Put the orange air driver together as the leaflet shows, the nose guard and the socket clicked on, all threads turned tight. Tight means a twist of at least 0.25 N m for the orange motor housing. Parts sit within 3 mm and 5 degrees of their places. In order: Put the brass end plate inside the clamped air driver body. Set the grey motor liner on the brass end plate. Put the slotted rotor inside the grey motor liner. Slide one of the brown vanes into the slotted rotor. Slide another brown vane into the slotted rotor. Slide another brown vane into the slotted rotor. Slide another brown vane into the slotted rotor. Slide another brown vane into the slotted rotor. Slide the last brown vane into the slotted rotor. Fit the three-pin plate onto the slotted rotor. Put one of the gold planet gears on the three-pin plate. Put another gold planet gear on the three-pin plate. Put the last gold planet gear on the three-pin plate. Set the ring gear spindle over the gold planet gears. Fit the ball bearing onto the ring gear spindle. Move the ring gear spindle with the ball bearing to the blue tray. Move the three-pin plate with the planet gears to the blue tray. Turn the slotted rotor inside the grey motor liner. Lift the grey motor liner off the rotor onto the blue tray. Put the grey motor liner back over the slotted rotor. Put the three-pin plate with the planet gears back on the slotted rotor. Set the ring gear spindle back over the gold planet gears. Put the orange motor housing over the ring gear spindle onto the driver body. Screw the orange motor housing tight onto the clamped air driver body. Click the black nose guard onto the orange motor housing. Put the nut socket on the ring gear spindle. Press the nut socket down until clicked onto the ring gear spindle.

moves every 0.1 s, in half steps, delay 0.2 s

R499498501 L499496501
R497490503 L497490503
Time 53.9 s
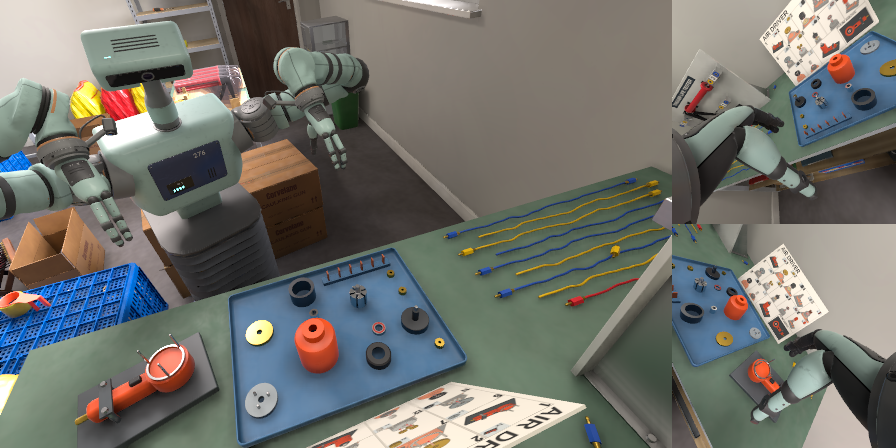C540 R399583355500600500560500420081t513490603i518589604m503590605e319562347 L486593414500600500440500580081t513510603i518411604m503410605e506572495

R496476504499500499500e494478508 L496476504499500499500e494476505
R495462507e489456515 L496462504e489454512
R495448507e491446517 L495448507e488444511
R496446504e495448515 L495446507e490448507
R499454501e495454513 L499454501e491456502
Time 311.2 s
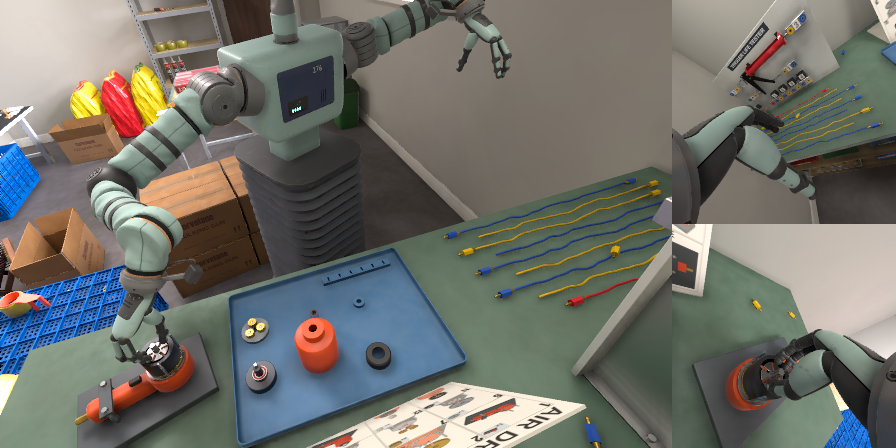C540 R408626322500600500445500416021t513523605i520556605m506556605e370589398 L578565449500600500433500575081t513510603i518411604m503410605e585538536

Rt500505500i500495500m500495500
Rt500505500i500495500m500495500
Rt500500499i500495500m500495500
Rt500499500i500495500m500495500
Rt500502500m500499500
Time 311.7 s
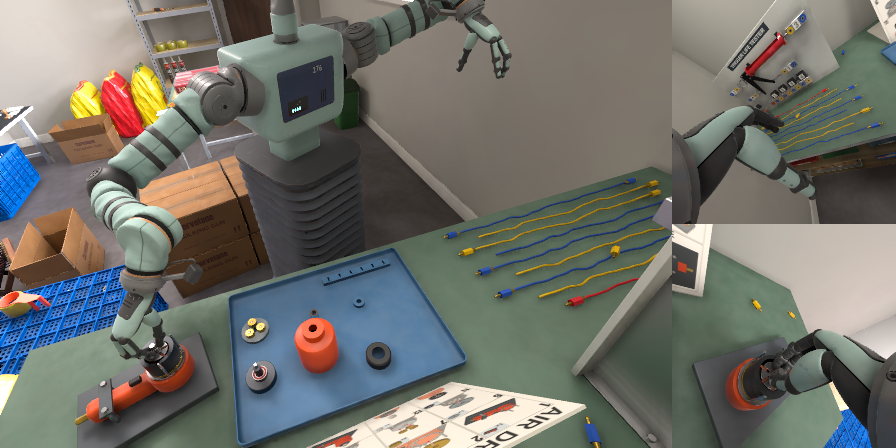C540 R408626322500600500445500416006t513529605i520548605m506548605e370589398 L578565449500600500433500575081t513510603i518411604m503410605e585538536

Rt500508498i499499499m500499499
Rt501512496i499498498m499498498
Rt501510497i499499499
Rt500506498
Ri499497499
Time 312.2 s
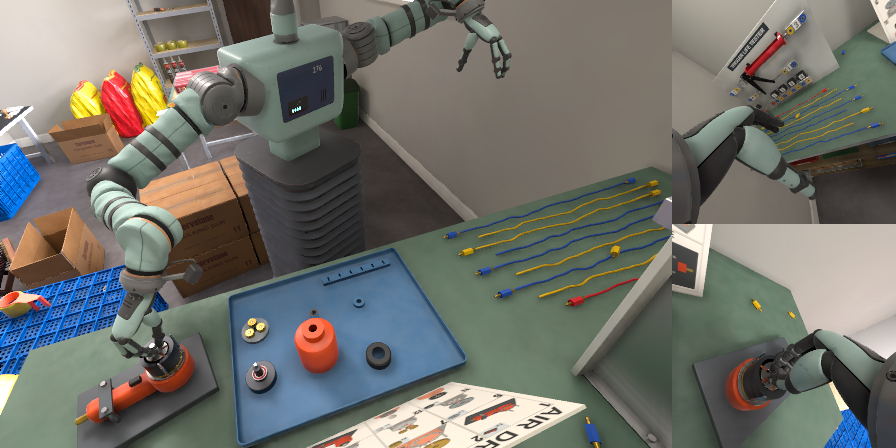C540 R408626322500600500445500416003t513531604i520546605m506546605e370589398 L578565449500600500433500575081t513510603i518411604m503410605e585538536

hold
hold
R499496501500486500500
R500496503500470500500
R498496504499464501500
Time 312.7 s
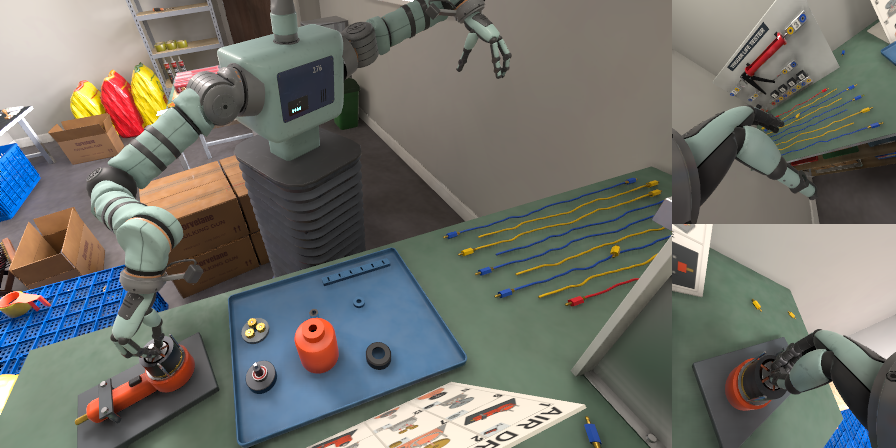C540 R408626322500600500445500416002t513531604i520546605m505545605e370589398 L578565449500600500433500575081t513510603i518411604m503410605e585538536

R497496503499464501500
R499496501500464500500
R501496501500464500500
R500496503499464499500
R499496501499464499500m501499500
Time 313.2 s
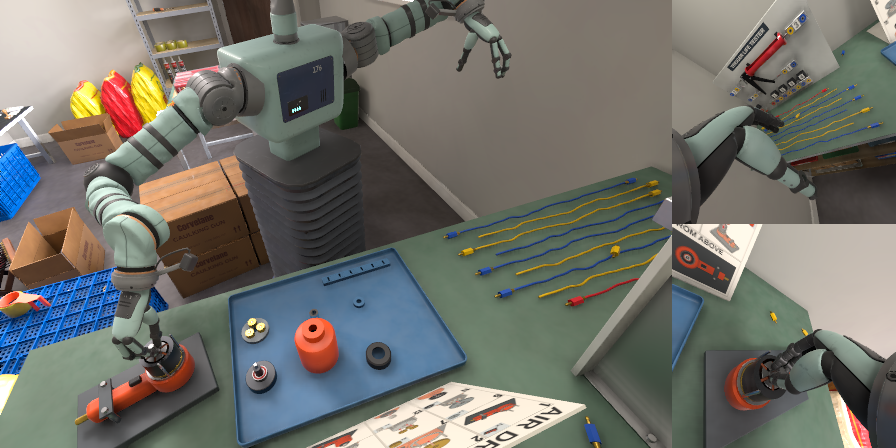C540 R407626322499600500475500403002t513531604i520546605m505545605e366589403 L578565449500600500433500575081t513510603i518411604m503410605e585538536

R499494501500464500500
R500494503500464500500
R500496503500464500500
R500496503500464500500
R500496503500464500500
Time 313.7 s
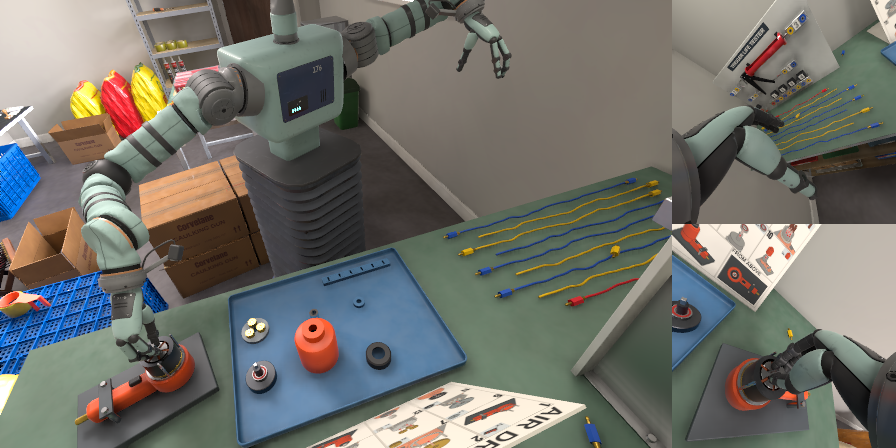C540 R407626322500600500509500400002t513531604i520547606m506546605e363589406 L578565449500600500433500575081t513510603i518411604m503410605e585538536

R500496503500464500500i499496498m500498498
R500496503500464500500
R500494503500464500500
R500494503500464500500t500506498
R500494503497466500500
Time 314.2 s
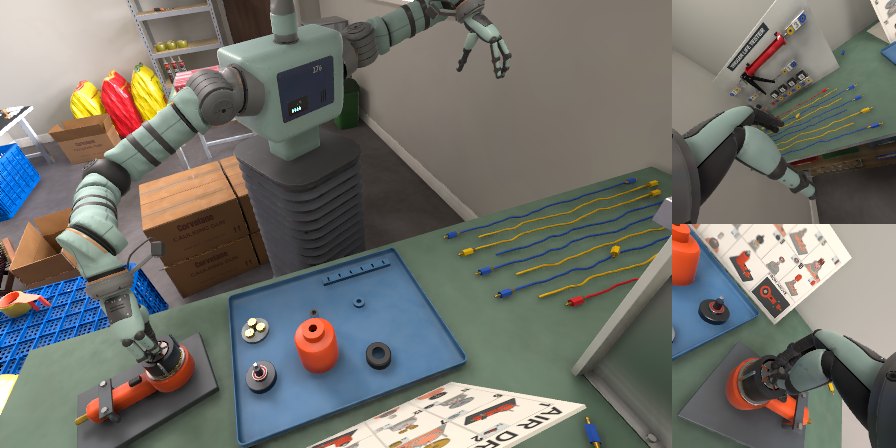C540 R407626322500600500542500409002t513531604i520546605m506546605e362589407 L578565449500600500433500575081t513510603i518411604m503410605e585538536

R500494503497478500500t500507498i499496499m499497499
hold
hold
Rt500504499
hold
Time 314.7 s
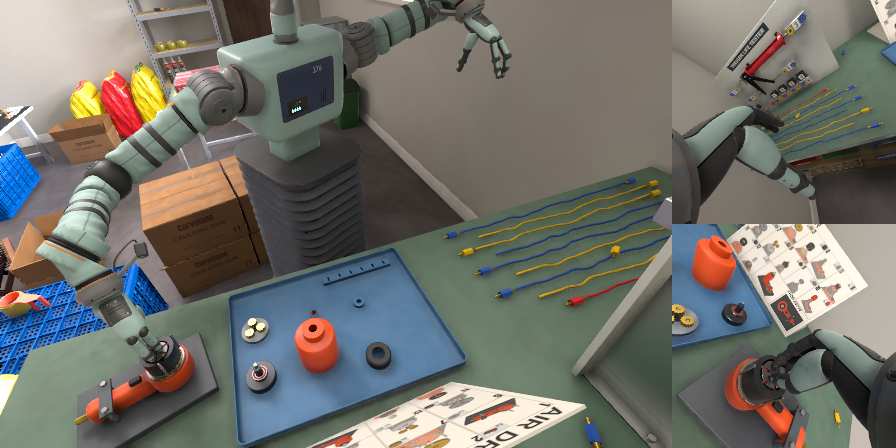C540 R407626322500600499563499422002t513532604i520546605m505546605e363590406 L578565448500600500433500575081t513510603i518411604m503410605e585538536

Rm500498499
R501494504t501505499i499497499
hold
R500494503501500501500
hold
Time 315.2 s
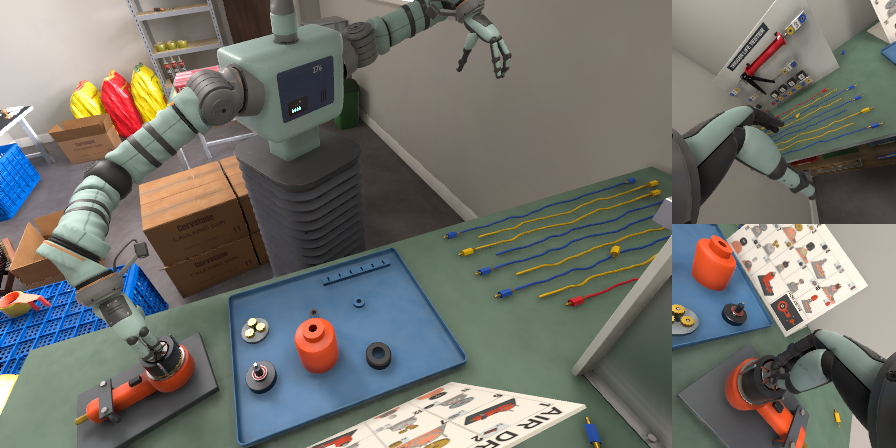C540 R408626322500600499562499422002t512531604i520546605m505546605e363590406 L578565448500600500433500575081t513510603i518411604m503410605e585538536

hold
hold
hold
hold
R501494504499510499500
R501494504499522499500
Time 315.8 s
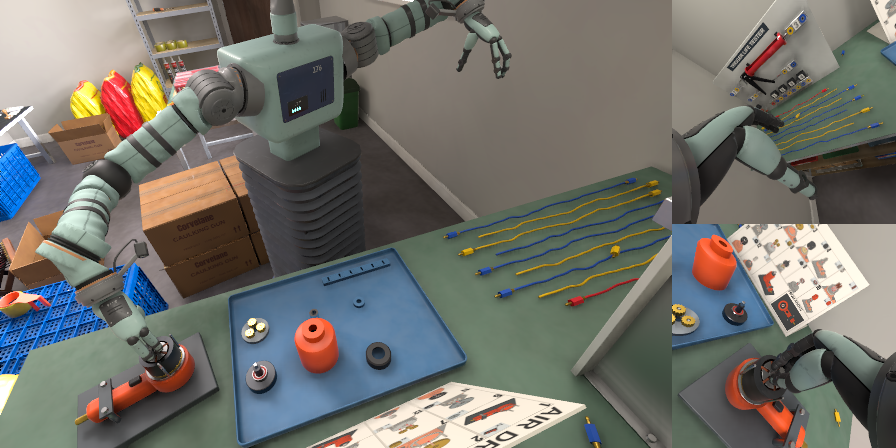C540 R407626322500600500562500422002t512531605i520546605m505546605e363589406 L578565448500600500433500575081t513510603i518411604m503410605e585538536

R501496504500526500500e498502504
R500496503500526500500
R500494503500524500500
R500494503500522500500
R500494503500514500500
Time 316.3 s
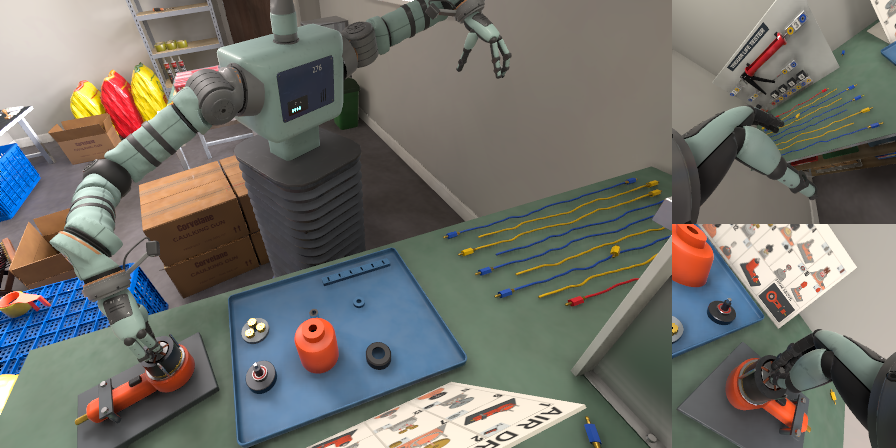C540 R407626322500600500545500411002t512531605i520546605m505546605e362589407 L578565449500600500433500575081t513510603i518411604m503410605e585538536

hold
hold
hold
hold
hold
